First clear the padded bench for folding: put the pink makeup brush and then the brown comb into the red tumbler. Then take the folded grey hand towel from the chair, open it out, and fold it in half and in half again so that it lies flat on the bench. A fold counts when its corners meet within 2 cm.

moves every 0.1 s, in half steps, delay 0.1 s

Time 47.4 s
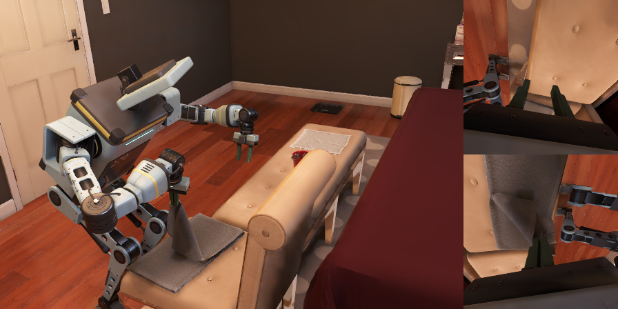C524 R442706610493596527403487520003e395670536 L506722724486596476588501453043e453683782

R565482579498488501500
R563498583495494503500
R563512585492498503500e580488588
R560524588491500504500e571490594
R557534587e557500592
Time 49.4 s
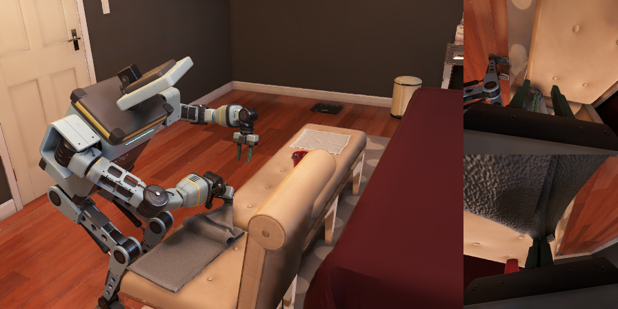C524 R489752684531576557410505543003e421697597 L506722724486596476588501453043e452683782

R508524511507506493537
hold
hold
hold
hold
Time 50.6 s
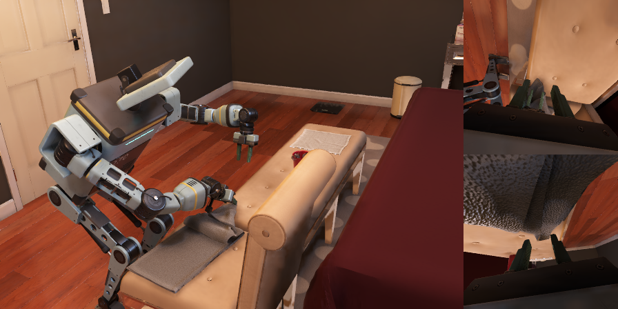C524 R491753686536572559412507546040e418702599 L506722724486596476588501453043e452683782

R483432480500498500500e478520479
R474428467498494501497e475522471
R461430452498492501500e469526466
R452430443497490502500e473514451
R449428438496488501500e483498438
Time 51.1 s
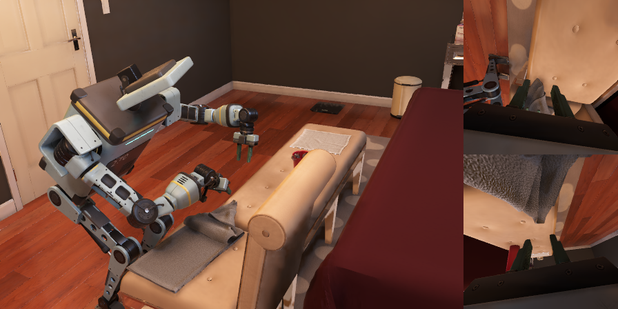C524 R484734677534573560410507543037e412707592 L506722724486596476588501453043e452683782

R449430438496488501495e492486433
R446432438497488502500
R447436439497488502500
R450444440495488503500
R452452439495488503496
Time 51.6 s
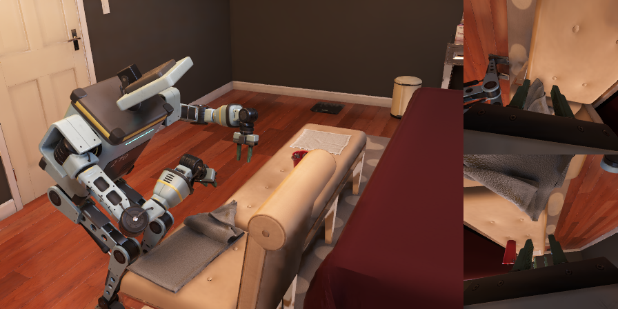C524 R470716660527575560406508533032e408705576 L506722724486596476588501453043e452683782

R451462437496490505500e480478441
R447470432495492506500e475478437
R444480424491498509500e466482438
R442492418489504512500e459484438
R443510416488506514500
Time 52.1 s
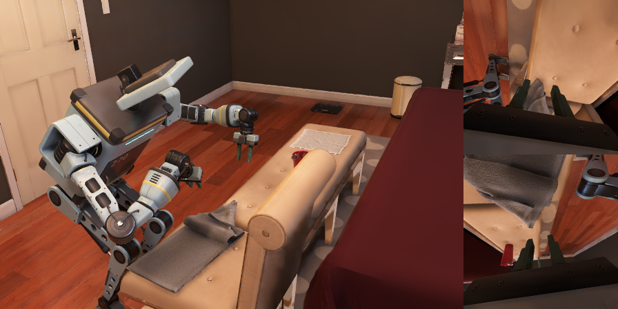C524 R456708642521580556404505528028e401700560 L506722724486596476588501453043e452683782

R443526413488506514500 L499502498
R442538414489508515500 L495510489
R440546415488508514500 L489522474
R438550419488506514500 L480538455
R439550423488506511500 L473552441500500497500
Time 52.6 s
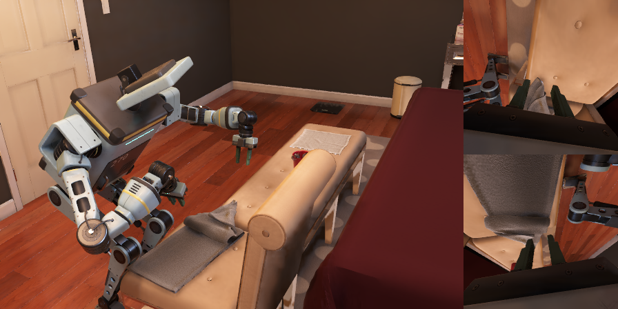C524 R440716619514588546406497534028e383698545 L504725720486596476588501453043e452684781

R438550429491508509500 L467560433
R439550435492508506500e409476464 L468558430
R438552436492506506500 L469558431
R436554437492506506500 L472552439
R433558437490506507500 L477540453499500498500
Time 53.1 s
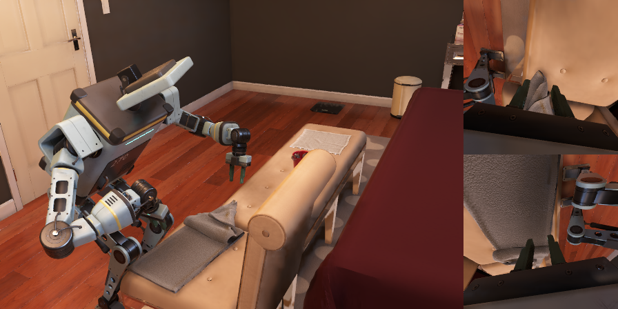C524 R425728602511592538409494540028e359693535 L497739704487596477588500453043e452695774

R433558440490506507500 L486526470
R436556440492508506500 L495512486
R438552443493508505500
R454538456495504503500 L500500500
R472524474495502503500
